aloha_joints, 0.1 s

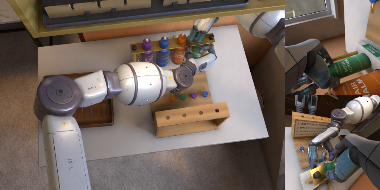R joints 114 30 -100 50 131 -97 -111, 826 -229 227, 0 0 -100, -66 75 0, 34, tips 22 27 153, 30 80 155, 6 83 155. L joints 113 13 -117 93 -9 -35 35, 816 -233 164, 92 -8 -38, 9 100 0, 31, tips 21 -20 153, 23 -89 154, 9 -55 93. Torso joints 481. Base. Camera 263 77 1195, 33 -4 -94, -13 -99 0
[1.965, 0.218, -2.036, 1.625, -0.155, -0.613, 0.614, 0.26, 0.021, -0.020, 0.153, 0.023, -0.089, 0.154, 0.009, -0.055, 0.093, 1.997, 0.521, -1.741, 0.879, 2.290, -1.700, -1.931, 0.29, 0.022, 0.027, 0.153, 0.030, 0.080, 0.155, 0.006, 0.083, 0.155, 0.481, 0.000, 0.000, 0.000]

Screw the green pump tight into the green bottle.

[1.965, 0.219, -2.036, 1.624, -0.155, -0.612, 0.614, 0.23, 0.021, -0.024, 0.153, 0.023, -0.084, 0.154, 0.009, -0.055, 0.093, 1.997, 0.521, -1.741, 0.878, 2.290, -1.700, -1.931, 0.25, 0.022, 0.026, 0.153, 0.030, 0.075, 0.155, 0.006, 0.076, 0.155, 0.481, 0.000, 0.000, 0.000]
